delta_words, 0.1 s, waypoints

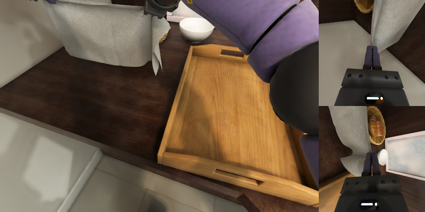R -24 126 425, -28 51 81, 18 -80 57, 2. L -293 126 501, 15 65 75, -16 76 -63, 2. Camera 348, 0 75 66, 100 0 0

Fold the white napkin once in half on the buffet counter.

R right 7 near 1 tipaway 0 open 3 L right 7 near 1 tipaway 1 close 2
